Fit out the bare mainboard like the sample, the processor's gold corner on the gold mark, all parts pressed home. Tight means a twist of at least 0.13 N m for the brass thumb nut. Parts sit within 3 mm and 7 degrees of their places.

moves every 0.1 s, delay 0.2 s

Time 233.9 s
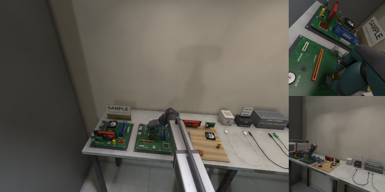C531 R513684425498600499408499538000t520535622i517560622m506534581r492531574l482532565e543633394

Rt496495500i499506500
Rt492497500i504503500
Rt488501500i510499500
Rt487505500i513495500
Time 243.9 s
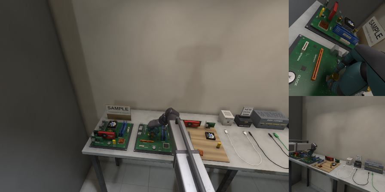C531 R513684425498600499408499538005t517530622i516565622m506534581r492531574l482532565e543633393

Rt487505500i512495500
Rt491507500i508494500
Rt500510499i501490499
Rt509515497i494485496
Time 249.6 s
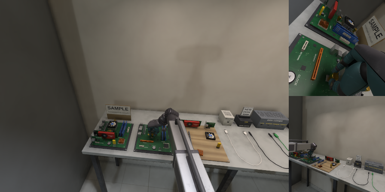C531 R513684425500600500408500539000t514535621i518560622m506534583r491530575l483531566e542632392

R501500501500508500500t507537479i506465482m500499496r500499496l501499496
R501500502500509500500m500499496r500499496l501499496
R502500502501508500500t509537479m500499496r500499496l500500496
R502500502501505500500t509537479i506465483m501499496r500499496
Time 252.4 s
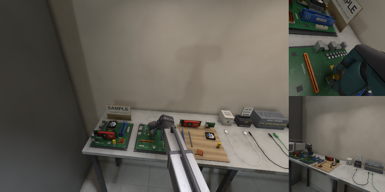C531 R513684425500600501451500587000t513535622i517560622m507532570r492529564l483531557e533632377

R503500501500504500500
R502500501500504500500
R502500501500504500500
R503500501500504500500
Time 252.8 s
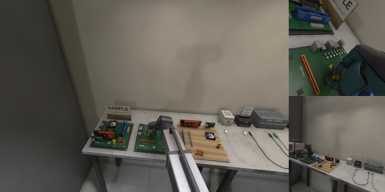C531 R513684425500600501458500591000t513535622i517560622m507532570r492529564l483531557e532632376

R503501501500505500500t514537477
R502501501500508500500
R502500501500509500500
R502500501500509500500
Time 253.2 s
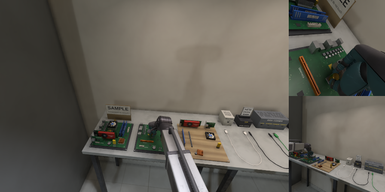C531 R513684425500600500463500593000t514535622i517560622m507532570r492529564l483531557e531632375

R502501501501508500500
R503501501501506500500
R503501501500504500500
R502501501500504500500
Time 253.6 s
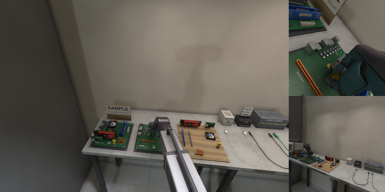C531 R513684425500600501474499597000t514535622i517560622m507532570r492529564l483531557e528632374

R502501501500504500500
R502501501500504500500
R503501501500504500500
R503501501500504500500t515537478i507466484
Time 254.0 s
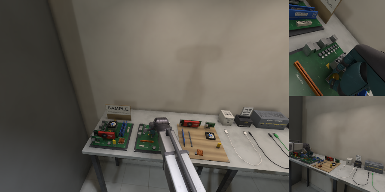C531 R513684425500600501479499598000t514535622i517560622m507532570r492529564l483531557e527632374

R502501501500503500500
R502501500500503500500
R504500500499504499500t497529482i508463480
R504499497499504499500t491511495
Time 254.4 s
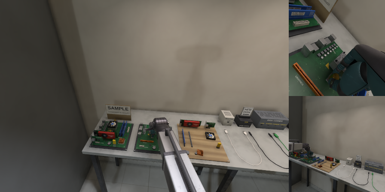C531 R512684426500600502483498599000t528556613i516557621m507532570r492529564l483531557e526632374

R504499496500505500500i507466481
R504499495500505500500
Rt492511494
Ri507465480
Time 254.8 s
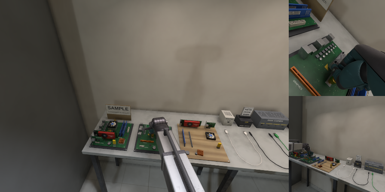C531 R513684426500600501491499600000t528561611i517555621m507533570r492529564l483531557e525632373

R501499499500500500500
Rt493510494i507466479
Ri506467479
Rt494511494i506468478
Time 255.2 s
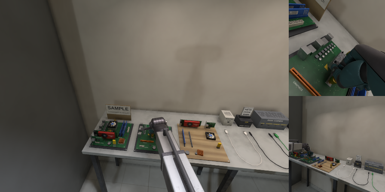C531 R512684426500600502491498600000t529562612i517554620m507533570r492529564l483531557e525632373

Rt494510494
Rt493507497i504472481m500499499r500500497l501500499
Rt492499503i502480487m500499498l501500497
Rt491491507i500490492r500499497
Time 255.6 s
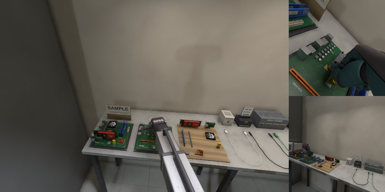C531 R512684426500600502491498600000t529563611i518553619m507533570r492529564l483531557e524633373

Rt489484511i496498496m500499498r500499497l500500498
Rt490481511i497501498m500500499r499500499l500500501
Rm500500503r499502502l501500505
Ri497500499m500501505r499502505l501500507
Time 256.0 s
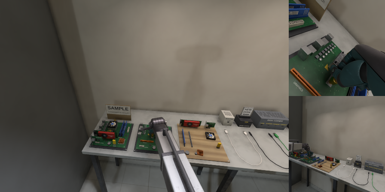C531 R512684426500600502491498600000t527555619i517556618m507532569r492528561l483531553e524632373

R502498500t494493501m500500505r500501504l500500506
R503496500t493490501i497503501m500501507r500501506l500500504
R503493500t492482501i497509503r500501507l500501509
R502491500t492481501i497513504m500503511r499501505l500501507
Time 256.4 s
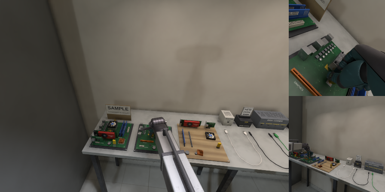C531 R512683426500600502491498600000t525543623i517558618m507532574r492529568l483531560e524632373

R502491500t492483500r499501503
R501494500t495491498i499504501r500501503l500501502
R501497500500497500500t498498499m499501503r500501503l500501502
R501499500500490500500m499501502l500501502
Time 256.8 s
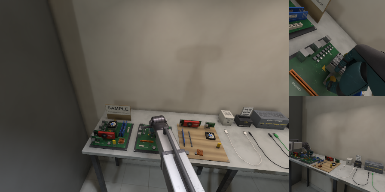C531 R512680426500600502491498600013t517525623i515571622m507535584r491531574l482531566e524629373

R502499500500484500500t500502500r500500502l500501504
R502500500500481500500m500501501
R501500500499481501500l500500502
R502500500499482501500l500500501
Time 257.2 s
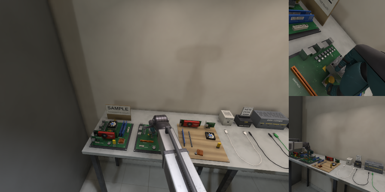C531 R513679426500600502474499597014t516524623i515571622m506536586r491531578l482532569e529629375

R502499500500482500500
R502500499500481500500
R502500499499481500500
R501500500499482500500
